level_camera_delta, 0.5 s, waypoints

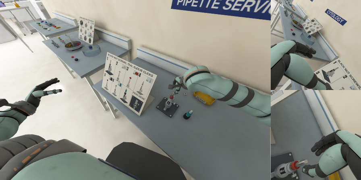R 210 400 326, 0 100 0, 16 0 99, 33, tips 13 17 105, 18 62 106, 4 63 105. L -362 294 279, 76 9 64, 64 -9 -76, 81, tips 13 10 103, 18 -89 104, 3 -89 105. Base. Camera 623, -2 77 64, 100 3 0

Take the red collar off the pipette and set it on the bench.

R499535499500500500493t500504499i500496500m500497500 L499500500 B500500500
